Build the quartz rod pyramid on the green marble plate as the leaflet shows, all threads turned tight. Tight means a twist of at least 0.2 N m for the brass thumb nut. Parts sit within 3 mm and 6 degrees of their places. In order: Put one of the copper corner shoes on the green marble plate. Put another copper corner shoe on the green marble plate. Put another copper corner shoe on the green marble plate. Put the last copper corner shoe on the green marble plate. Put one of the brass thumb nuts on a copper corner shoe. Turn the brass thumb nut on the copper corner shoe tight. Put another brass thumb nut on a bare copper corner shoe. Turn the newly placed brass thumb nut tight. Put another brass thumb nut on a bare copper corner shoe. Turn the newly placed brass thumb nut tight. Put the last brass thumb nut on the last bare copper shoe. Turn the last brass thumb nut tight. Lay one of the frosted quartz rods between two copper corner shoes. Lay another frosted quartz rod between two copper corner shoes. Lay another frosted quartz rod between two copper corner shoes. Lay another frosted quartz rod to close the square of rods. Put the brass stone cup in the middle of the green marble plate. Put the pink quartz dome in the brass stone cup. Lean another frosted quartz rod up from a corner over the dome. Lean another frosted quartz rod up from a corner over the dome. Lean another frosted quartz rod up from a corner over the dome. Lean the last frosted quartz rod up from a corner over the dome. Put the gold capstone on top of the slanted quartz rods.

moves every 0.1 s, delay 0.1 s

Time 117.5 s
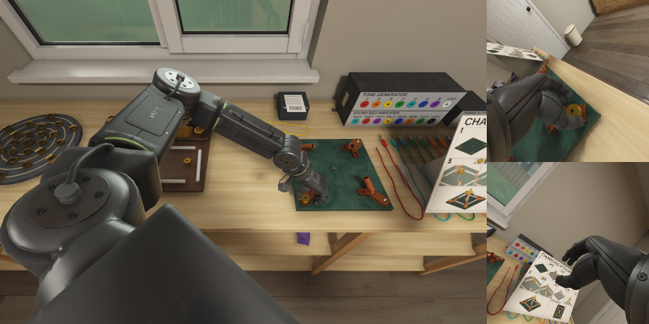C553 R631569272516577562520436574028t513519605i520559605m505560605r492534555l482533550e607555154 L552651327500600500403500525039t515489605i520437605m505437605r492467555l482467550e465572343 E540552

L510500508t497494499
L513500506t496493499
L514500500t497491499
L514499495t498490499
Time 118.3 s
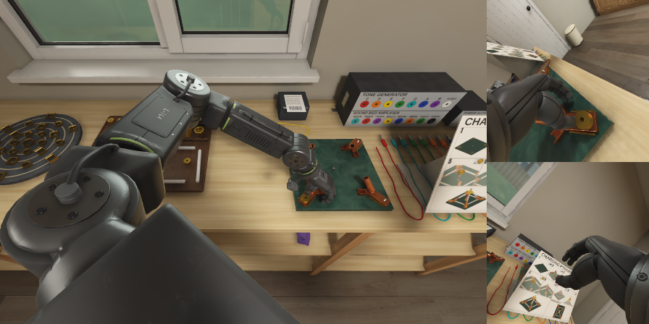C553 R631569272516577562520436574028t513519605i520559605m505560605r492534555l482533550e607555154 L558651327500600500403500525031t507482604i520437605m505437605r492467555l482467550e470573342 E540552

L489500487t508500500
L485501492t508504501
L483501498t506508502
L483501504t504511502
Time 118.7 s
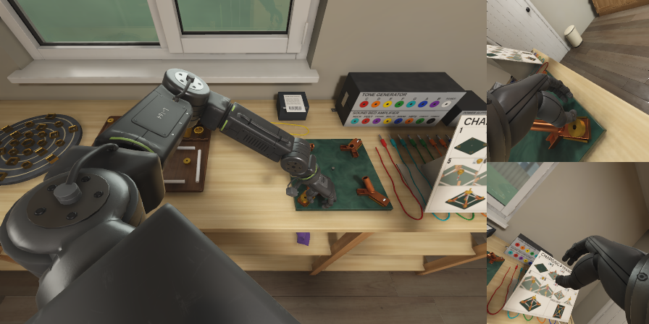C553 R631569272516576562520436574028t513519605i520559605m505560605r492534555l482533550e606556154 L556650323500600500403500525023t514473602i520437605m505437605r492467555l482467550e468572343 E540552

L487502510t501513502
L490502514t497514502
L494501512t494513502
Lt493510501
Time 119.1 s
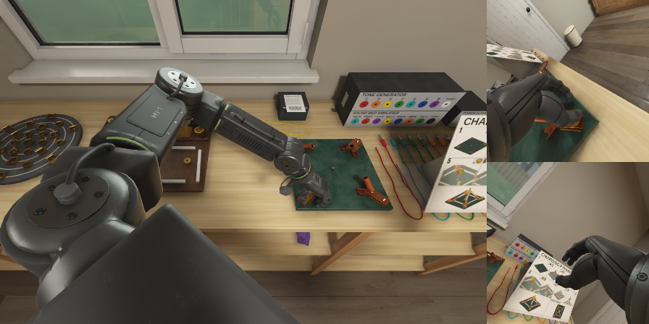C553 R631569272516576562520436574028t513519605i520559605m505560605r492534555l482533550e607556154 L553651325500600500403500525031t521481604i520437605m505437605r492467555l482467550e466572343 E540552

L499500504t492505500
Lt493500500
Lt497495500
Lt499494500
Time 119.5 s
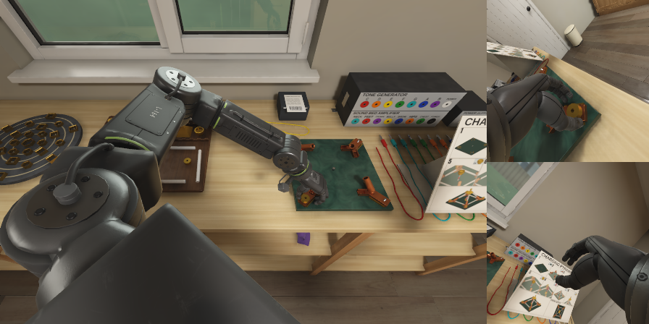C553 R631569272516577562520436574028t513519605i520559605m505560605r492534555l482533550e607555154 L552651327500600500403500525040t513490605i520437605m505437605r492467555l482467550e465572343 E540552

Lt501494500
L501500502t501494499
L504500505t501494499
L507500506t501493499
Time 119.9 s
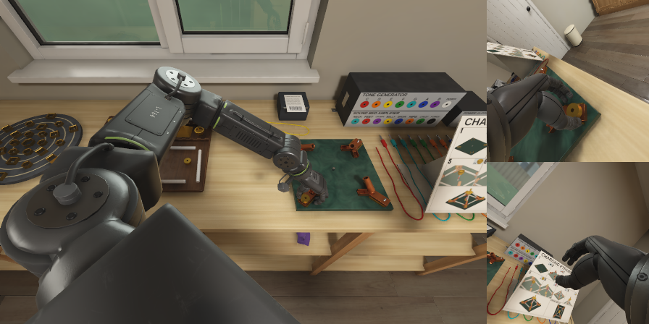C553 R631569272516577562520436574028t513519605i520559605m505560605r492534555l482533550e607555154 L552651327500600500403500525038t512488605i520437605m505437605r492467555l482467550e465572343 E540552

L508498506
L507493503t500491499
L503487501500498500500
L494487496500485501500t501490499e486504499
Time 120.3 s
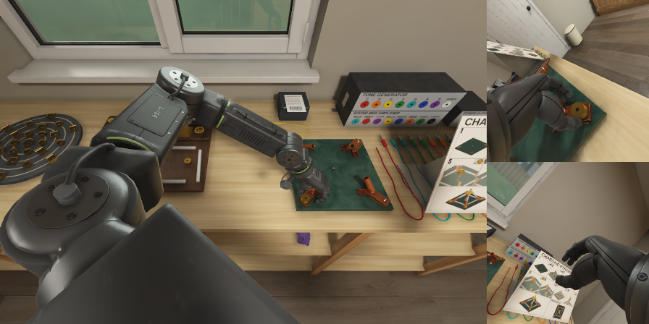C553 R631569272516577562520436574028t513519605i520559605m505560605r492534555l482533550e607555154 L554651329500600500403500525038t512488605i520437605m505437605r492467555l482467550e467572343 E540552

L484490493500470501500t502490499
L482494492500455500500
L486497496500444499500t504495500
L494500500501439498500t502500500
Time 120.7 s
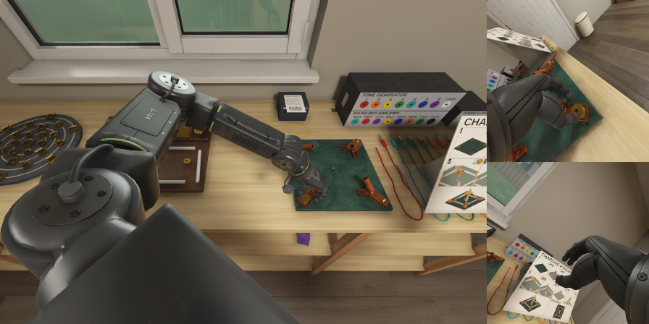C553 R631569272516577562520436574028t513519605i520559605m505560605r492534555l482533550e607555154 L551648327498600499400498503029t512479604i520437605m505437605r492467555l482467550e461575342 E540552

L499506502501437498500t500505501e511536488
L500509502501446498500t499506501e519529490
L500507501502462498500e518519493
L499504500502479499500t499496500i500506500m500506500
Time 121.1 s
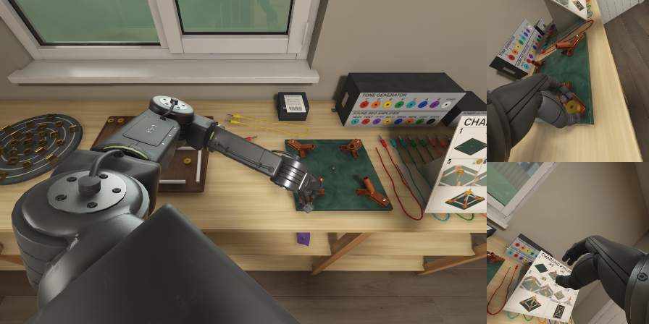C553 R631569272516577562520436574028t513519605i520559605m505560605r492534555l482533550e607556154 L550650327499600498418498443031t513481604i520437605m505437605r492467555l482467550e461586339 E540552

L499502500i500510500m500510500
Li500506500m500505500
L499501500500499500500t500495500i500506500m500505500
Lt501493499i500503499m500502499
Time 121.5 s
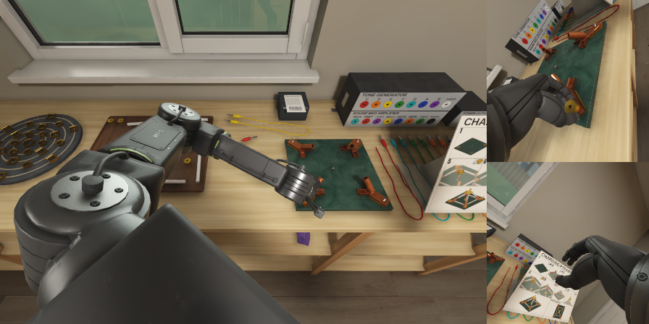C553 R631569272516577562520436574028t513519605i520559605m505560605r492534555l482533550e607556154 L550651327500600500430500429021t512479605i520445606m505445605r492467555l482467550e464588338 E540552

Lt502479493i499510496m500509496r500499498l500500498
Lt504468486i498515494m499514493r500500497l501500498
hold
Li497516495r500500498l501500498
Lt504471488i497515495r500500498
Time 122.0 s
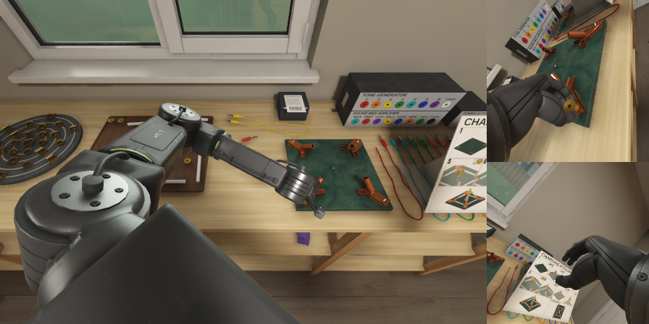C553 R631569272516576562520436574028t513519605i520559605m505560605r492534555l482533550e607556154 L550651327500600499430499429016t512476604i521446605m504447604r492467553l482467548e464589338 E540552

Lt504473489i497514495m501512495r500500498l500500498
Lt503476490i497513495m501510496r500500498l500500498
Lt503479492i498511496m501508497r500500498
Lt502481494i498510497m500507498r500500498l500499498
L499499500500509500500t502482494i499509497m500506498r500499498
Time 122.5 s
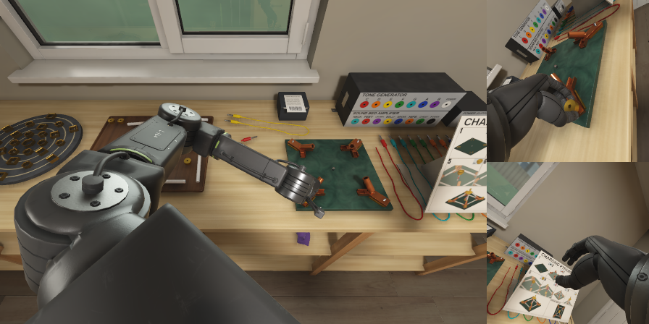C553 R631569272516577562520436574028t513519605i520559605m505560605r492534555l482533550e607556154 L550651327500600499430500429017t513477604i520446605m505447604r492467550l482467545e464589338 E540552

L499499500500524500500t502483495l500499498
L499500500500539500500
L499500500500548499500t501484495i498508498r500499499l500499499e487472510
L499500499500553499500t501482494i498509497l500499499
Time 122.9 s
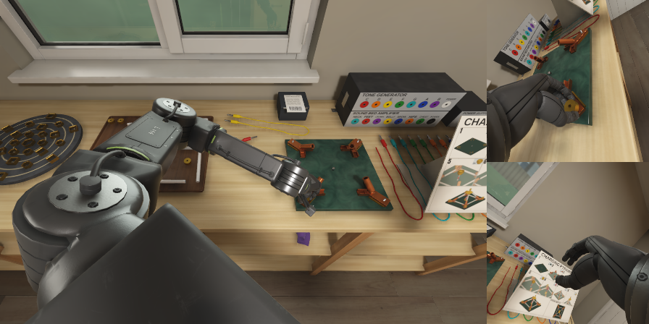C553 R631569272516577562520436574028t513519605i520559605m505560605r492534555l482533550e607556154 L550651327499600500414499449017t513477604i521446605m505447605r492466548l482466543e461586339 E540552

L499500499499554499500t501480493i498510497m500507497
L499500499499552500500t502479493i498511497m500508497r500499499
L499499500499549499500t503478492i498512496m500510496
L500499502500545499500t504477492i498512496m501511496e522472506
